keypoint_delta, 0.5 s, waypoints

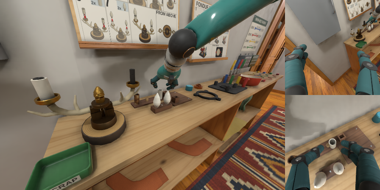R 99 157 449, -4 74 67, 100 0 5, 44, tips 0 -31 146, 12 30 146, -12 30 146. L -416 -85 -257, -6 20 98, 91 41 -3, 126, tips 0 75 145, 12 -74 147, -12 -74 147. Base. Head -29 25. Camera 1071, 0 42 91, 100 0 0

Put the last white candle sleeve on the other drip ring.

R500510505510500501492500499t500505500i500496500m500495500 L500500500 B500500500
